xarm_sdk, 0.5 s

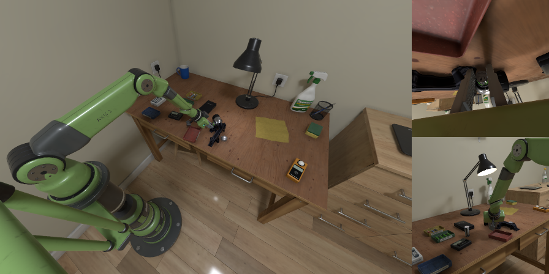R 603 -165 7, 48 -38 -79, 62 79 0, 24. Camera 66 -441 631, 55 32 -77, 51 -86 0
arm.set_servo_cartesian([602.5, -164.9, 7.3, -179.9, 38.0, 142.0])
arm.set_gripper_position(193)

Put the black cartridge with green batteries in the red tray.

arm.set_servo_cartesian([597.5, -160.7, 7.3, -179.7, 36.8, 142.0])
arm.set_gripper_position(0)
